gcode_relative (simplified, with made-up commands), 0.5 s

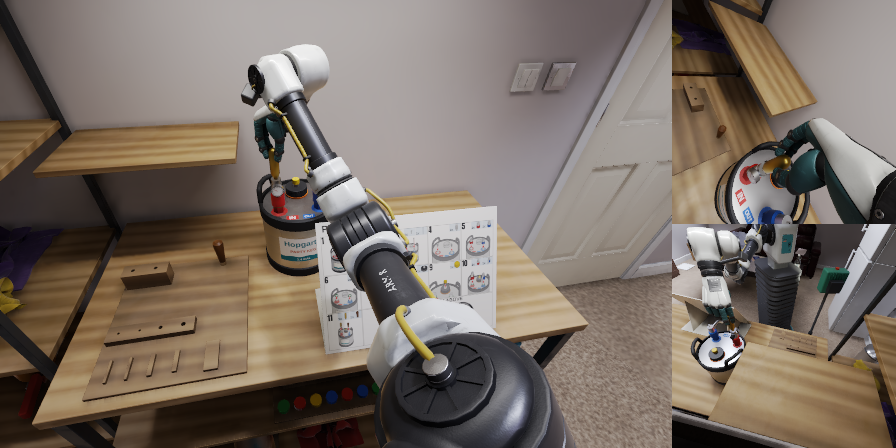R 541 -562 353, 0 0 -100, 98 -22 0, 15, tips 14 32 124, 24 61 126, 6 62 125, -10 41 60, -21 40 55. Base. Head -56 38. Camera 52 -78 699, 42 -65 -63, -83 -56 2

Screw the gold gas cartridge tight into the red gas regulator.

G91 G1 X0.4 Y0.4 Z-0.3 A-0.1 B0.0 C-58.8 S0.1
M100 (thumb) 1.4 2.9 -0.7
M100 (index) 0.0 -1.0 -0.3
M100 (middle) 0.1 -1.2 -1.1
M100 (ring) -0.4 1.3 -2.2
M100 (little) -0.5 1.8 -3.6
